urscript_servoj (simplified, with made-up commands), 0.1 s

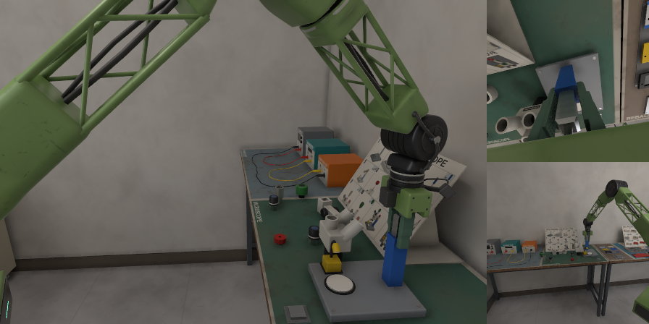R joints 13 45 91 0 45 16, 913 -192 122, 0 0 -100, -48 -88 0, 31. Torso joints 641. Base. Camera 307 -531 498, 51 81 -29, 84 -54 -2
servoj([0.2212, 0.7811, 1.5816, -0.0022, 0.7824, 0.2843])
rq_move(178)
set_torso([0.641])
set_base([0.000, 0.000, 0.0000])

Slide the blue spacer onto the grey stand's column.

rq_move(139)
